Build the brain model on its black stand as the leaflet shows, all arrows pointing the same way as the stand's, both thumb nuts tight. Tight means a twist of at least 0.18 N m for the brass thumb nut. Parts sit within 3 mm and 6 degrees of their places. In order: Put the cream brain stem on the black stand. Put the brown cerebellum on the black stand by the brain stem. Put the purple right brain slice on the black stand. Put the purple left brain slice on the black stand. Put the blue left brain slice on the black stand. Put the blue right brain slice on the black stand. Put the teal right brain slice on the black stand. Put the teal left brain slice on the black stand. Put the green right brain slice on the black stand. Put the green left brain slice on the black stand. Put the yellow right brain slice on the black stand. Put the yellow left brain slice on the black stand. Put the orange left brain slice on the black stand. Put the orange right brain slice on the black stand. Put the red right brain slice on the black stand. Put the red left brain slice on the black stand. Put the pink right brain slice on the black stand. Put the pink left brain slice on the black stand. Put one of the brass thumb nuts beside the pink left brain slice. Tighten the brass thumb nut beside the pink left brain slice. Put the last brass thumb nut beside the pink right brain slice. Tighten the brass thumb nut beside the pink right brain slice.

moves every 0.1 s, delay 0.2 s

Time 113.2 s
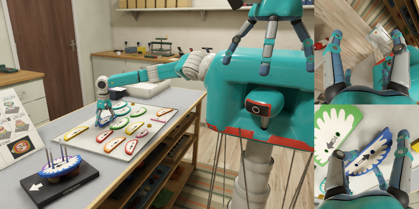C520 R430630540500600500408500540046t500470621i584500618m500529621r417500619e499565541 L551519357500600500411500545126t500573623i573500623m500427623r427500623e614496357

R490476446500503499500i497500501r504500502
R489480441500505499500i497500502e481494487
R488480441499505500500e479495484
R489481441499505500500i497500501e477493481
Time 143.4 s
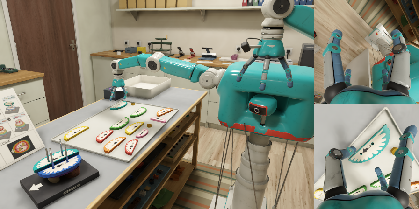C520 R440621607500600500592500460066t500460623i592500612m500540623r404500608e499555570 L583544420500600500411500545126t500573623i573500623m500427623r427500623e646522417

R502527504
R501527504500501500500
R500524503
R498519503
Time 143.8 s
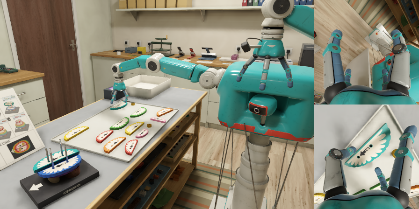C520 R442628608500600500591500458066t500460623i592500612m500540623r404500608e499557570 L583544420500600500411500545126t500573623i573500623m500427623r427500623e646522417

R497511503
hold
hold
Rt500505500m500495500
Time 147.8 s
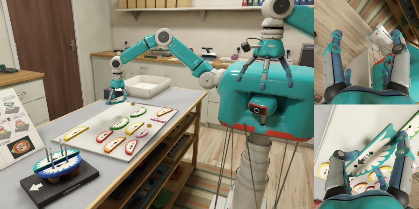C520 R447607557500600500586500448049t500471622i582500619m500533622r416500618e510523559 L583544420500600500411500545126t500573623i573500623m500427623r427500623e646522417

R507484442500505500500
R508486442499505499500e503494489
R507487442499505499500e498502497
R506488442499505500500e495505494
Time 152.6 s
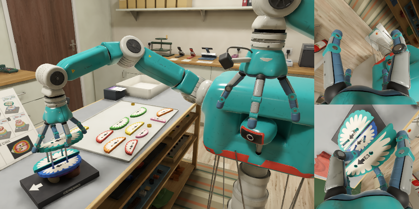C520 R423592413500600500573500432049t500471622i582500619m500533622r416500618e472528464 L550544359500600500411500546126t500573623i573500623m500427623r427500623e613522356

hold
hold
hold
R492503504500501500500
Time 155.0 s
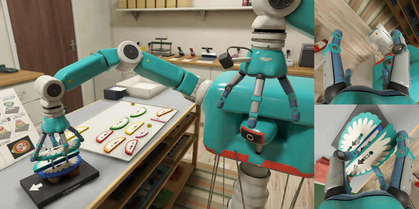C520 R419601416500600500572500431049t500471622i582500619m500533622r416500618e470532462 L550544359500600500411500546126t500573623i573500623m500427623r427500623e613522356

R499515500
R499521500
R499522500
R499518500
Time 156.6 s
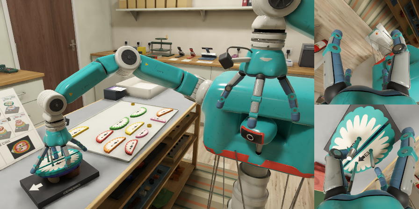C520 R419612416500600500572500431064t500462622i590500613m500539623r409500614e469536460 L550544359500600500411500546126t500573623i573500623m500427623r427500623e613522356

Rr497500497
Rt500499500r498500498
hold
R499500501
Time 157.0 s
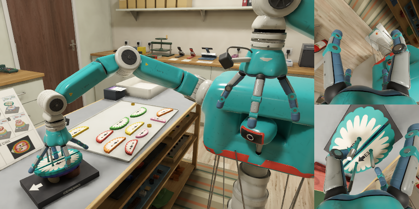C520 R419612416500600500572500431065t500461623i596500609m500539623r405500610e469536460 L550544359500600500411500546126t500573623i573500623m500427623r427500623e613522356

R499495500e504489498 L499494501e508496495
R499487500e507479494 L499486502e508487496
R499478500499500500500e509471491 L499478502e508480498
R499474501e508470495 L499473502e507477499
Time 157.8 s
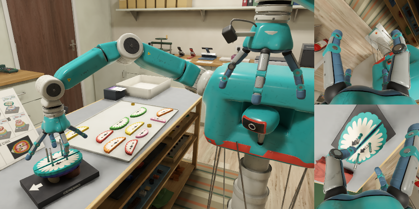C520 R419600416500600499572499430066t500460623i596500609m500539623r404500609e472525458 L551531359500600500411500546126t500573623i573500623m500427623r427500623e613511358

R499485501e501480499 L498484500e509482493
R498493500e501486498 L498491500e509489491
R498499500
hold
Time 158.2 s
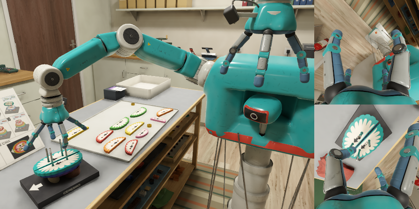C520 R419592416500600500572500430066t500460623i596500609m500539623r404500609e471517459 L551524359500600500411500546126t500573623i573500623m500427623r427500623e613502359

hold
L499498502
hold
R500497508
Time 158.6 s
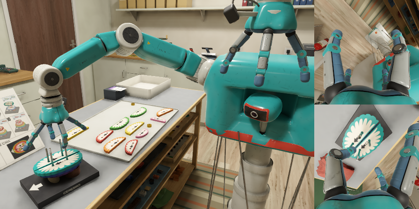C520 R419592416500600500572500430066t500460623i596500609m500539623r404500609e471517459 L550524359500600500411500546126t500573623i573500623m500427623r427500623e613502359

R502493517m500501500
R505492533500499500500
R508496547501498500500
R508500548500498500500
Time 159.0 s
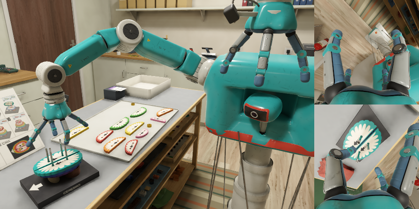C520 R420590420500600500572500431066t500460623i596500609m500539623r404500609e471514462 L550524359500600500411500546126t500573623i573500623m500427623r427500623e613502358

R507502539500498500500e499496548
R505503532501498500500e498504544
R504503531501498499500e501503538
R505504531500498499500e506496529
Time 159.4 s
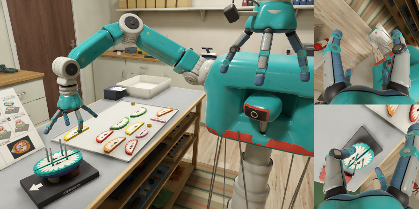C520 R426591438500600500574500433066t500460623i596500609m500540623r404500609e471509483 L551524359500600500411500546126t500573623i573500623m500427623r427500623e613502359

R506505531500497500500e511488521
R506505531500497500500e515480512
R505505532500497500500
R507508542500496500500
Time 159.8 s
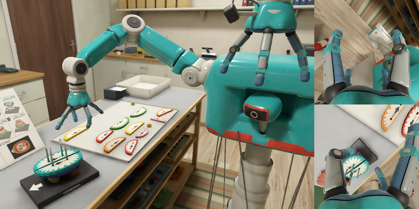C520 R429593451500600500577500437066t500460623i596500609m500540623r404500609e473510497 L551524359500600500411500546126t500573623i573500623m500427623r427500623e613502359

R510512554501495500500
R512516561501494500500
R512519562500494500500
R512520562500494500500
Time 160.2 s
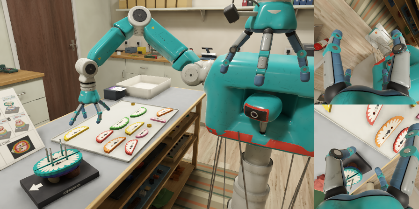C520 R434597470500600500581500442066t500460623i596500609m500540623r404500609e480501501 L551524359500600500411500546126t500573623i573500623m500427623r427500623e613502359

R513521561501494500500
R514522561501493500500
R513522561501494500500
R513522561501494499500
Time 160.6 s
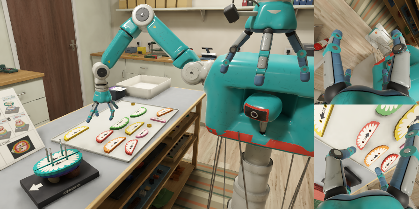C520 R442606495500600499587500450066t500460623i596500609m500540623r404500609e486499507 L551524359500600500411500546126t500573623i573500623m500427623r427500623e613502359

R513522561501495499500
R513521558500496500500
R512519553500496500500
R509515542501497500500
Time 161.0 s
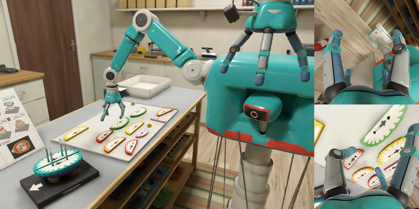C520 R449616519500600499590499457066t500460623i596500609m500540623r404500609e487502514 L551524359500600500411500546126t500573623i573500623m500427623r427500623e613502359

R506511529
R504506516
R501503507
hold
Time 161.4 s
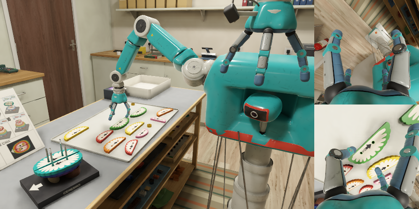C520 R453621534500600500592500461066t500460623i596500609m500540623r404500609e488508520 L551524359500600500411500546126t500573623i573500623m500427623r427500623e613502359

R499501502
hold
hold
hold
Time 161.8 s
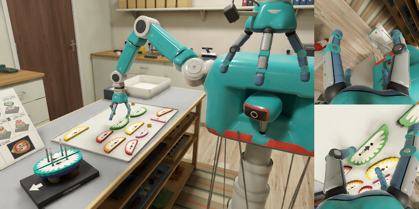C520 R453621535500600500592500461066t500460623i596500609m500540623r404500609e488508521 L551524359500600500411500546126t500573623i573500623m500427623r427500623e613502359

hold
R499502502
hold
hold
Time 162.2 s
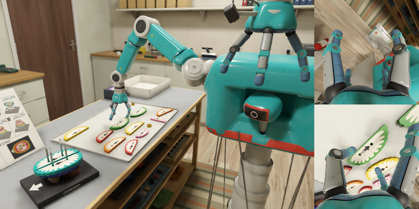C520 R453621535500600500592500461066t500460623i596500609m500540623r404500609e488508521 L551524359500600500411500546126t500573623i573500623m500427623r427500623e613502359

R501510502
R502520502500501500500
R502525503
R501524503500501500500
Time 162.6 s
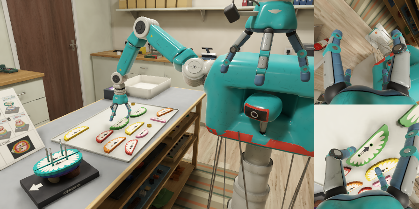C520 R454624535500600500592500461066t500460623i596500609m500540623r404500609e487509521 L551524359500600500411500546126t500573623i573500623m500427623r427500623e613502359

R500521502
R500517502
R500511502
hold
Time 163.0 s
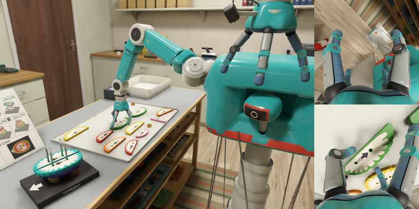C520 R454633535500600500591500459066t500460623i596500609m500540623r404500609e483516520 L551524359500600500411500546126t500573623i573500623m500427623r427500623e613502359

hold
Rt500504500m500496501
R499504503500500500500t500505500
Rt500505500m500495501
R498504503t500505500m500495500
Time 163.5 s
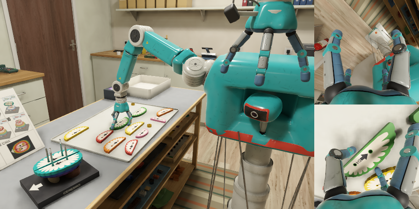C520 R454634535500600500591500459065t500461623i596500609m500539623r404500609e481517520 L551524359500600500411500546126t500573623i573500623m500427623r427500623e613502359

Rt500505500m500495500
Rm500495500
Rt500503500m500495500
hold
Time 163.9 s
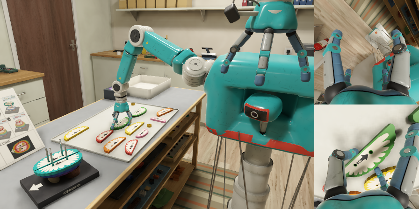C520 R455634535501600500591499459058t500467623i596500609m500538623r404500609e481517520 L551524359500600500411500546126t500573623i573500623m500427623r427500623e613502359

Rm500495500
Rt500502499m500498500
Rt500516494i498500502m500478494r502500502
Rt500528486i495500504m500461482r505500504
Rt500534479m500451469
Rt500531481i495500504m500453471r505500504
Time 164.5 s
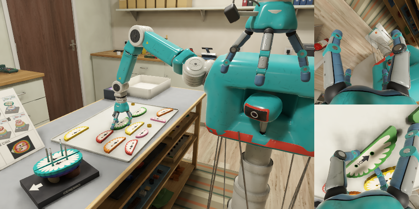C520 R455634535501600500591499459051t500472622i595500609m500536623r405500609e481517520 L551524359500600500411500546126t500573623i573500623m500427623r427500623e613502359

Rt500530483i495500504m500454474r505500504
Rt500528484i495500504m500455475r505500504
Ri494500504r506500504
R498501502t500530483i494500504m500453472r506500504
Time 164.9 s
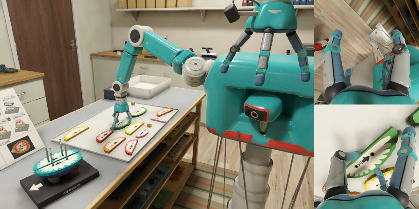C520 R455634535501600500591499459049t500474622i589500614m500536622r411500614e481517520 L551524359500600500411500546126t500573623i573500623m500427623r427500623e613502359

R498492502t500531481i494500504m500452469r505500503
R498481500i494500503r505500503
R495469490500496500500
R489464477500490500500
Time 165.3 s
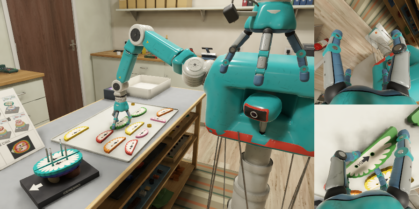C520 R454632535500600500591500459049t500474622i584500618m500535622r416500618e482516520 L550524359500600500411500546126t500573623i573500623m500427623r427500623e613502359

R483468463500481500500i495500503m500452469r504500502
R479476453500473499500
R478480449500467499500
R478482450500463500500r505500503e504492496
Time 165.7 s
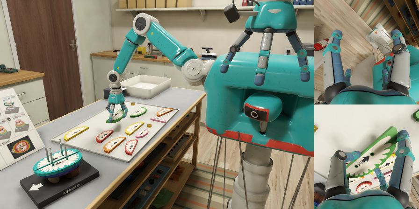C520 R449618523500600500598500479049t500474622i583500618m500535622r417500618e487506517 L551524359500600500411500546126t500573623i573500623m500427623r427500623e613502359

R479483453500462500500
R480484456499463499500
R481485459499463499500i496500502r504500502
R482485459500463500500
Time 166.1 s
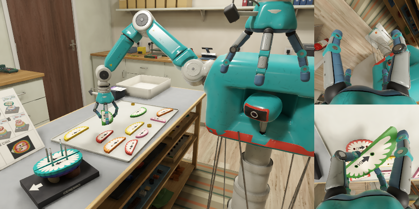C520 R439610502500600501594500533049t500474622i583500618m500535622r417500618e486504515 L551524359500600500411500546126t500573623i573500623m500427623r427500623e613502359

R483486460500463500500
R483486461500463500500
R482488461500463500500i495500503r505500503
R482488460499462499500
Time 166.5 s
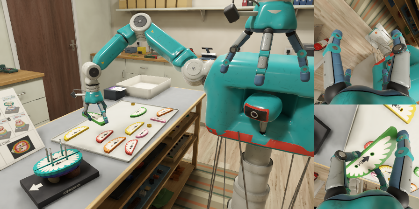C520 R431603484500600500562500579049t500474622i583500618m500535622r417500618e482508513 L551524359500600500411500546126t500573623i573500623m500427623r427500623e613502359

R482489460499462499500
R482490459500463500500
R481491457500463500500i496500502m500452468r504500502
R480491454500463500500
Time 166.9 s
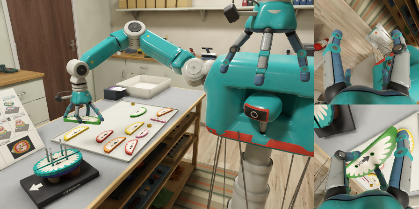C520 R423598467501600500509500600049t500474622i583500619m500535622r417500618e475515510 L551524359500600500411500546126t500573623i573500623m500427623r427500623e613502359

R478493451500463500500
R478494449500464500500
R479496451500469500500i495500503r505500503e484525455
R481498457500476500500e489518454
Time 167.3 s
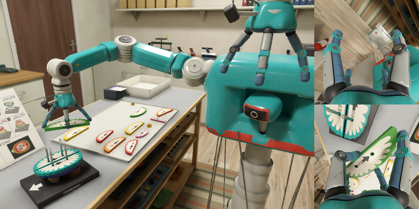C520 R414594446501600500455500589049t500474622i583500618m500535622r417500618e465529500 L551524359500600500411500546126t500573623i573500623m500427623r427500623e613502358

R486498468499484500500
R490500480499491500500i496500502
R494500491500496501500
hold
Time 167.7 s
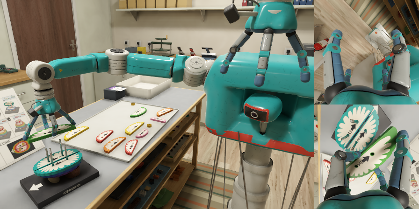C520 R406593429501600500429501571049t500474622i583500619m500535622r417500618e459540481 L550524359500600500411500546126t500573623i573500623m500427623r427500623e613502359

hold
hold
R498500501
hold
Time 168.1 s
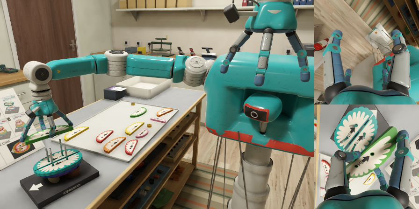C520 R405593428500600500428500569049t500474622i583500618m500535622r417500618e458541477 L550524359500600500411500546126t500573623i573500623m500427623r427500623e613502359

Rt500531482i495500503r504500502
hold
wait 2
Ri496500502r505500503
hold
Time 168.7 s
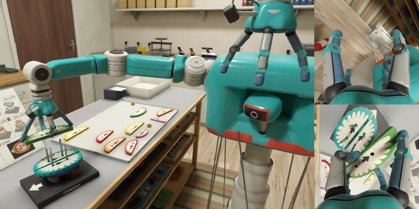C520 R405593428500600500428500569049t500474622i583500619m500535622r417500618e458541477 L550524359500600500411500546126t500573623i573500623m500427623r427500623e613502359

R498499500
hold
hold
R499500501
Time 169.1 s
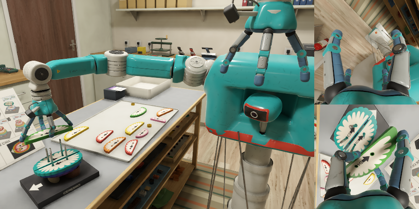C520 R405592428500600500428500569049t500474622i583500618m500535622r417500618e458541477 L550524359500600500411500546126t500573623i573500623m500427623r427500623e613502359

R500500500500499500500
R504500495500498500500i495500503r504500502
R509501489500497499500
R510502487500497499500
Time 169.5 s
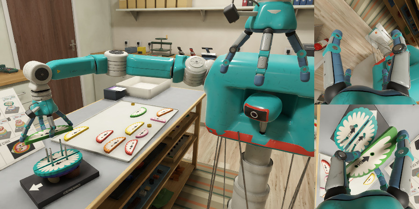C520 R406593427500600500427500568049t500474622i583500618m500535622r417500618e458541477 L550524359500600500411500546126t500573623i573500623m500427623r427500623e613502359

R508504489499497500500
R503506495i496500502r505500503
R500508500500500500500
R499509501
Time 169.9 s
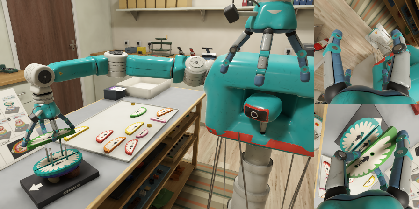C520 R410594422500600500424500565049t500474622i583500619m500535622r417500618e458541476 L550524359500600500411500546126t500573623i573500623m500427623r427500623e613502359

R499508500
R499505500
Ri495500503r504500502
hold
